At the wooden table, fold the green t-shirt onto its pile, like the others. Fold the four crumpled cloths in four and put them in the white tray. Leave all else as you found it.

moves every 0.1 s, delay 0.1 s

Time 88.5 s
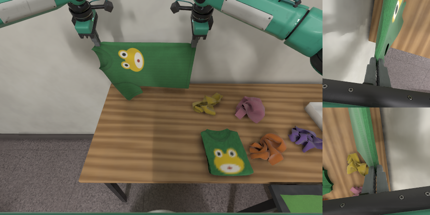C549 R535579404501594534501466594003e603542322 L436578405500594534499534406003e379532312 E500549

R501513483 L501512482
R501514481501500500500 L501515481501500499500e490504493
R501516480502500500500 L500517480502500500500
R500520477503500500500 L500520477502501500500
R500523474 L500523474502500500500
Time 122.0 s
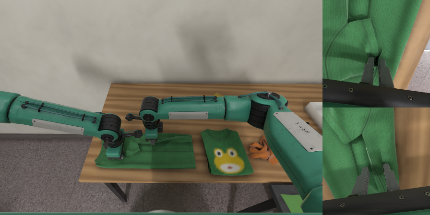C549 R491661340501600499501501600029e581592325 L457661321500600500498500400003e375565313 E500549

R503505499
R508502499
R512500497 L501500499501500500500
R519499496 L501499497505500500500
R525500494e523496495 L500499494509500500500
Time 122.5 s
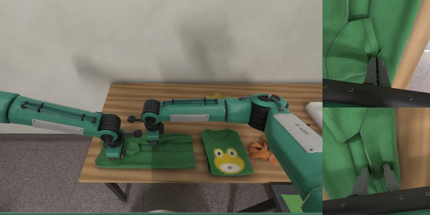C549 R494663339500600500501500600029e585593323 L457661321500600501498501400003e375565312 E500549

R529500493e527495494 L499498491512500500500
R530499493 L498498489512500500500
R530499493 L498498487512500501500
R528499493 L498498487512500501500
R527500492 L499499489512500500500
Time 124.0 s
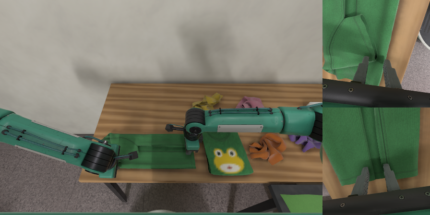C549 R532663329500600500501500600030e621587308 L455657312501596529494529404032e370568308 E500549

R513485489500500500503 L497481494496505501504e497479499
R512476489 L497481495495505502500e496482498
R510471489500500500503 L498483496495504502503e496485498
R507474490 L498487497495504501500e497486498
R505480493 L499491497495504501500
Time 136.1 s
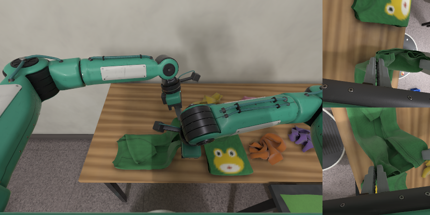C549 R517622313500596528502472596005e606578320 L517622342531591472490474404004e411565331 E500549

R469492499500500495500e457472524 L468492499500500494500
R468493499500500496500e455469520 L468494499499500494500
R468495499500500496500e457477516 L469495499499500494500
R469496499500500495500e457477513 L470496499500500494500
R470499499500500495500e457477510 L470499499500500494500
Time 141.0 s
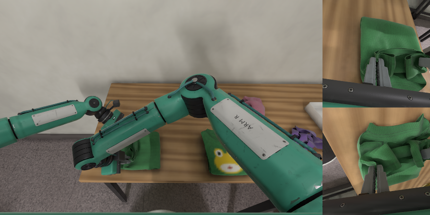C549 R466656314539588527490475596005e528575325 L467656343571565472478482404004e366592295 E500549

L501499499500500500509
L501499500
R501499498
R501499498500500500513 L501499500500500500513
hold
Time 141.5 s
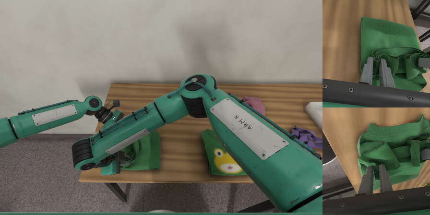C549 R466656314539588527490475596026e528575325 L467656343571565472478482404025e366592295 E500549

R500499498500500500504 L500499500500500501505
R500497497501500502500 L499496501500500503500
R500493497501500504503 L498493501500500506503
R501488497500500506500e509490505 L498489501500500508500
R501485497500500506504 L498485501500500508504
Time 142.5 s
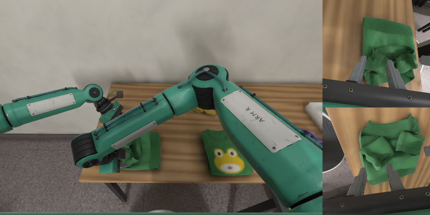C549 R466645312526593527495473596040e535569328 L464645345555578472483478404040e366582300 E500549

R513487497500508505503 L506487504502508507503
R523488497500510505500 L510488504503510507500e517488521
R531488497500511505500 L513487505503510508500
R540488497500511505500 L517487505503510508500
R545488496500510505503 L519488505502510508503
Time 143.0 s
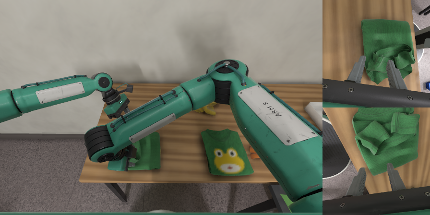C549 R479639310521595523513474595043e550567332 L469639348539586468470479407043e375576310 E500549

R550489496500510505500 L520488506503510508500
R551490497500510505500e557493501 L521489506503510508500
R550490497500511505500 L520490505503510507500
R547491497500511505503 L519491505503510507503
R543493497500511505500 L517492504503510508500
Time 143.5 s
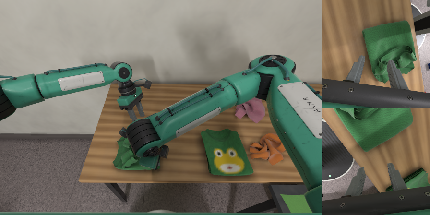C549 R504634309516597520534476591049e579564331 L479634351521592467457479413049e389571321 E500549

R536494498500510505500 L515493503503509508500
R527495498500510505500 L511494502503509507500
R517497498499510504500 L507496501502509507500
R508498499499506502500 L503498500501506505500
R502499499500502501500
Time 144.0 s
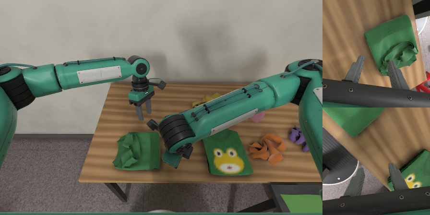C549 R516632308511598517550480584049e596565326 L484632352505595469446476419049e399568327 E500549

hold
hold
hold
hold
R499500500500507502503 L501500498502507499503e502497501
R498501500500514503504 L501500498503514497500
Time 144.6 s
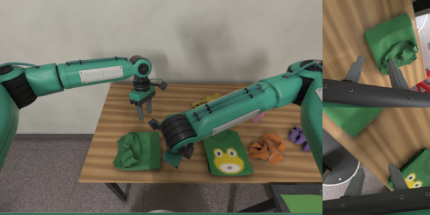C549 R516632308510598518551480584049e597565326 L484632352505595469446476419050e400567327 E500549

R495502500501518504500 L503501498503517497500
R492503499501518504500 L504503497503517497500
R490504500500518505500 L505504496503518497500
R489505501500518505500e496510500 L505505496503518497503
R487506501501517505503e493509501 L506506495503517497500
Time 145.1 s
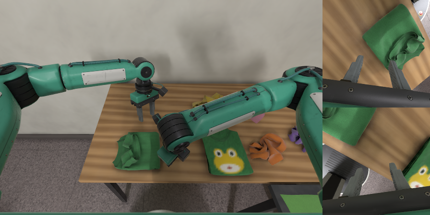C549 R512634309508599515576484563053e596571326 L486634351501596473422484439055e402568328 E500549

R486507501501517504500 L507507495504517497500
R485508501500517504500 L507508495504517497500
R485509501500518505500 L507509494503517497503e506502502
R485509501501518505500 L507509495503517497500
R486509501501517504503 L507508495503517496500
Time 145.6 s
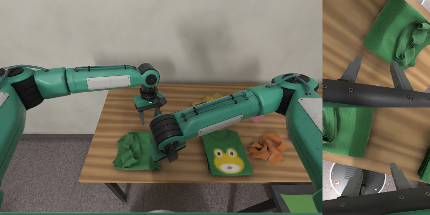C549 R505638310504599513593491536056e590578326 L489638349499598479407491466058e404569328 E500549

R486509501501517504500 L506509494503517496500
R487509501501517505500 L505509494503517497500
R489510501500517505500 L505509495503517497500
R491510502500516504500 L505510495503515497503
R492512502500511503500 L504512495502510498500
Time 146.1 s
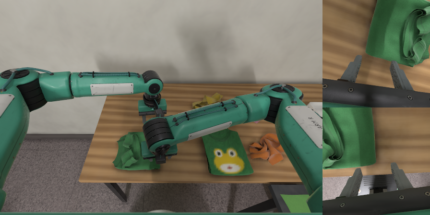C549 R498644311501599513600498505059e587587325 L492643347499599485400499496058e405572328 E500549

R493514502501504501503 L503514494
R494516502e495506499 L503515495
R494516503e496504500 L502515495
R495513503 L501513495
R497509501 L501509497
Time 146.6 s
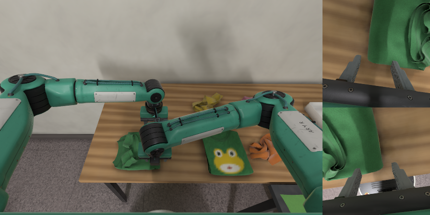C549 R494652313501599514600500498062e584591325 L494652345500599486400500502061e407577328 E500549

R499504500 L501504498501500500500
hold
hold
hold
R501501499500500501496 L500501499500500500496
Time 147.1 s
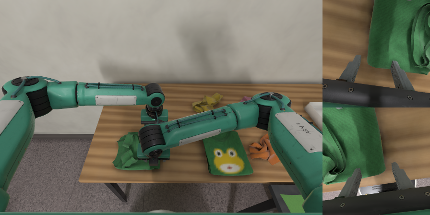C549 R494654314501599514600500499062e584591324 L494653344499599486400500502061e407578328 E500549

R501504499500500500491 L500504499500500500492
R502508499500500500500 L500508498
R502510500500500500495 L500510498500500500495
R502511500 L500511498e503504500
R502511500 L500511499
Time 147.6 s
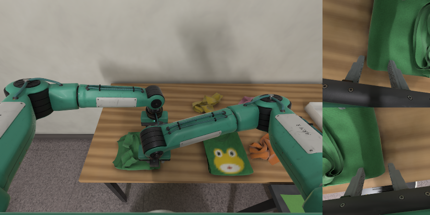C549 R495657314500599514600500499048e585593323 L494657344500599486400500502048e408580327 E500549

R501511499 L500511499
R501511499 L500511499
R500509499 L500509499
R500507499 L500507499
hold
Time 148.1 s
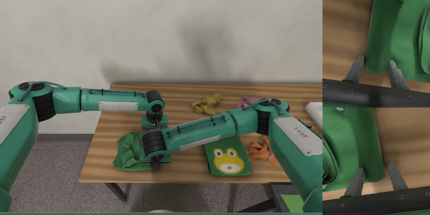C549 R495663314500599514600500499048e585596322 L494663344500599486400500501048e408582327 E500549

R500501499 L500501499
R500500499500500500494 L500500499500500500493
hold
hold
hold
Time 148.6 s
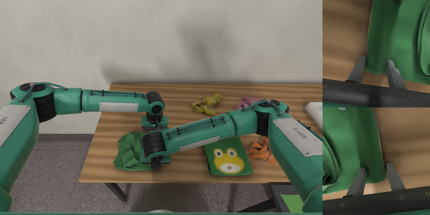C549 R495664314500599514600500499042e585597322 L494663344499599486400499501041e409582327 E500549

R501500499500500500493 L501500499500500500492
hold
R500500499
hold
L500500499
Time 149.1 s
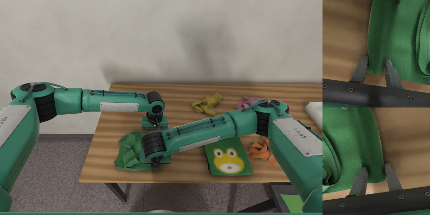C549 R495664314500599514600500499035e585597322 L494664344499599486400499501033e409582327 E500549

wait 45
R500499500500500500491 L500500499501500499493
hold
R500500499 L500501499500500500500
hold
hold
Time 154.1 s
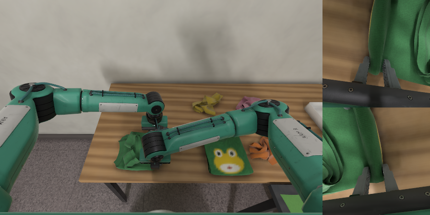C549 R495664314500599514600500499026e585597322 L494664344499599486400500501027e409583327 E500549

hold
R500500499500500500494 L500500499500500500493
hold
hold
hold
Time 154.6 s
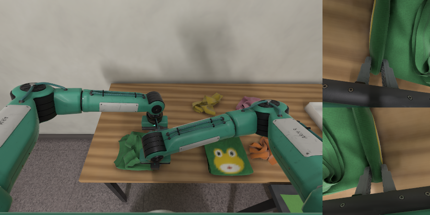C549 R495664314500599514600500499020e585597322 L494664344499599486400499501021e408582327 E500549

R500499500500500500492 L500501499500500500492
hold
R500500499
R500500499
R500500499500500500495 L500501499500500500494
hold
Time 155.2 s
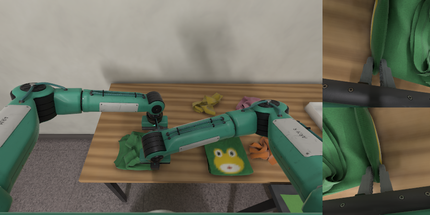C549 R495664314500599513600500499009e585597322 L494664344499599486400500501009e409583327 E500549

hold
hold
L499501499500500500495
L499501499500500500495
hold
hold
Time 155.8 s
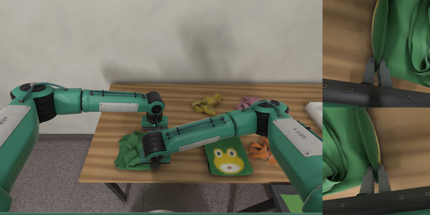C549 R495664314500599513600500499009e585597322 L494664344500599486400500501008e408583327 E500549

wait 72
R499496499 L499497500
R498492499 L499493500
R496487499 L498487500
R496482499e495490505 L498482500
R495479499e495488506 L498478499
R495478499e495488506 L498478499
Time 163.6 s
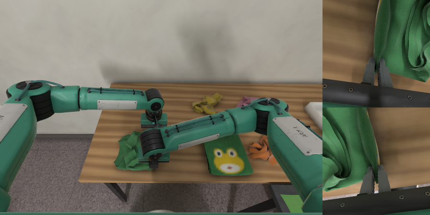C549 R493658314500599513600500499008e583593324 L493658344499599486400500501007e407579327 E500549

R495477499 L497477500
R495475499 L497476499
R495474499 L496473499e494483501
R494473499 L495472499
R494471499 L494471500
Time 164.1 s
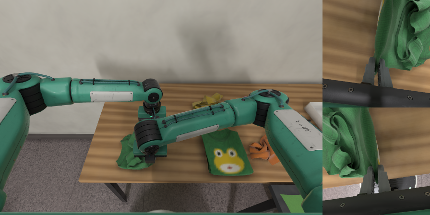C549 R490645314500599513600500499008e580587326 L491645344499599486400500502007e403571327 E500549

R494470499 L494470499
R494469500 L494468499
R494468499 L494468499
R495468499 L495468499
R496469499e494481505 L496468499
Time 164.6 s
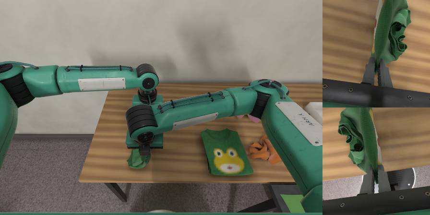C549 R487629314500599513600500499008e576580329 L488629344500599486400500502007e399564327 E500549

R497470499 L497469500
R499470499 L499470500500499500500e498483500
R503470500500497500500e502477503 L502470500500497500500
R507470502500494500500e509464503 L504469501500494500500
R512469503500493500500e515465501 L508468503500493500500
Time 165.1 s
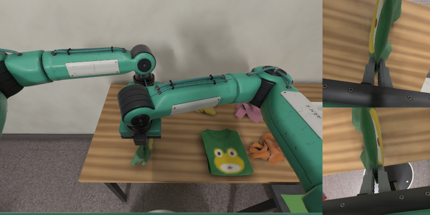C549 R487613314500599514600500502008e576566331 L487613344500599486400500499007e398555326 E500549

R517469504500493500500 L511469504500493500500
R521470505500493500500 L513471505500493500500
R524473507500493500500 L515473506500493500500
R525478507500493500500 L516478505500493500500
R526484507500492500500 L515483505500492500500
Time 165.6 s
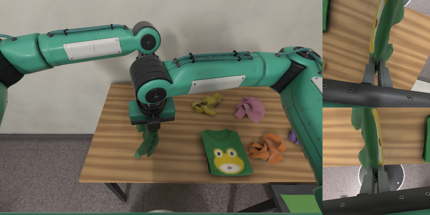C549 R497599317498599514599500514008e589557329 L493599347502599486401500486007e404548328 E500549

R526490508500489499500 L515489505501488500500
R528494510501485498500 L516494506501484499500
R530496512501482498500 L518496505501482499500
R533496513501482499500 L518496506501481499500e512495503
R535496515501482499500 L520496506502482498500
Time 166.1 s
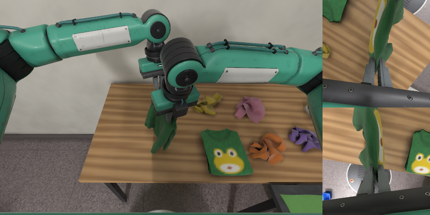C549 R511595323496599514592498539008e606557322 L501595350506599488408501461007e410546330 E500549

R538496516501482499500 L521496506502482498500
R539497518501482498500 L522496505502482499500
R539497518502482498500 L522497505501482499500
R539498518502482498500 L523497505501482498500
R539498518501482499500e533500472 L523498505501482498500
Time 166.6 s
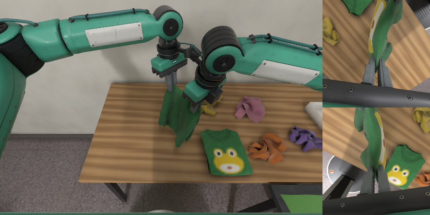C549 R531593332494599514575495566008e626558309 L513593354512599493425504434007e418544332 E500549

R539498518501482499500 L523498504502481498500
R539498518501482498500 L523498503502481498500e519493502
R536498516501482498500 L523498501502482498500
R534498515502482499500 L523498501501483499500
R534499514502484499500 L525499500502484499500
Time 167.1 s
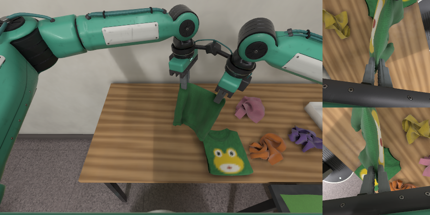C549 R552593341491599513549493587008e640559295 L525593356516599501451508413007e427541333 E500549

R535500514502486499500 L527499499503486499500
R536499514503488499500 L530499498503488499500
R537499515503488499500 L532499499503488499500
R536499514503488499500 L533499498502488499500e534494498
R534499513503488499500 L532498499503488499500
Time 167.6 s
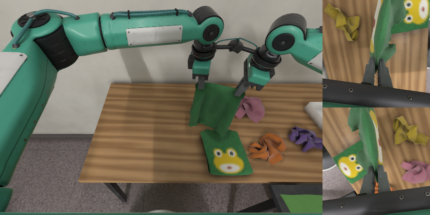C549 R571593349489598515527488596008e648560283 L541593356516598508473512404007e443539333 E500549

R530499512503488499500 L528498499503488499500
R526499510503488499500 L524499498503488499500
R518498507503489499500 L518499499503488499500
R511498504502489499500 L511498499503489499500
R505499501 L504498499502493499500
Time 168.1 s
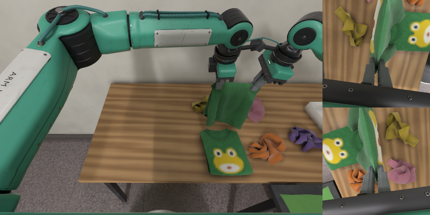C549 R584593355487598517506483598008e651561277 L554593355514598516494517402007e455537331 E500549

R501499500501498500500
hold
L499499499
hold
hold
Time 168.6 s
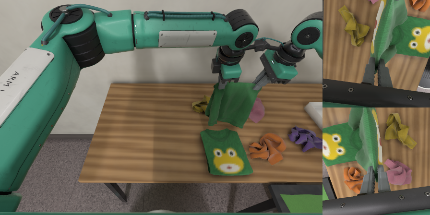C549 R586593355486597518502483598008e651561276 L555593355514597517498518402007e455537331 E500549

R498499499 L498499499
R497499499 L497499499
L497499499500499500500
R498498498
hold
